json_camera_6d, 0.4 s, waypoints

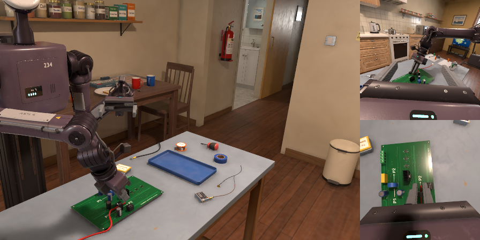R -179 238 907, 25 71 65, 78 25 -57, 12. L -231 -24 1067, 12 41 -90, -99 -1 -14, 110. Base. Camera 590, 5 -94 -34
{"right": {"position": [-0.179, 0.238, 0.907], "rotation": [0.570, -0.654, 0.497, 0.783, 0.249, -0.570], "gripper": 0.012}, "left": {"position": [-0.231, -0.024, 1.067], "rotation": [0.066, -0.912, -0.404, -0.991, -0.012, -0.135], "gripper": 0.110}, "base": [0.000, 0.000, 0.000]}

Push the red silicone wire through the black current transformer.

{"right": {"position": [-0.175, 0.253, 0.919], "rotation": [0.588, -0.618, 0.523, 0.778, 0.252, -0.576], "gripper": 0.012}, "left": {"position": [-0.231, -0.024, 1.067], "rotation": [0.065, -0.913, -0.403, -0.991, -0.011, -0.135], "gripper": 0.110}, "base": [0.000, -0.001, 0.000]}
